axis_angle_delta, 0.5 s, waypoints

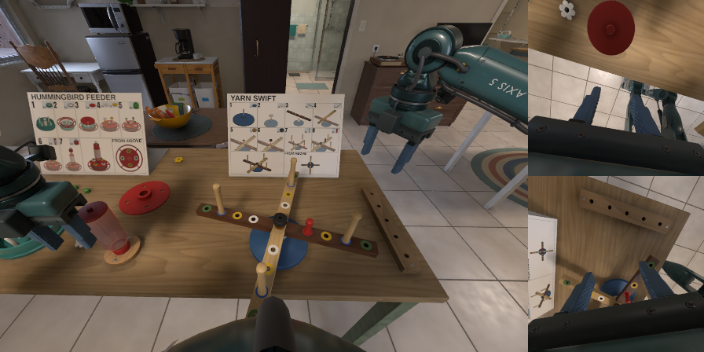R 495 -247 1098, 1 1 -100, -86 -51 -1, 70. L 296 351 1042, 0 0 -100, 10 -100 0, 48. Base. Camera 114 3 1354, 77 3 -64, 4 -100 0

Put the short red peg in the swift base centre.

done
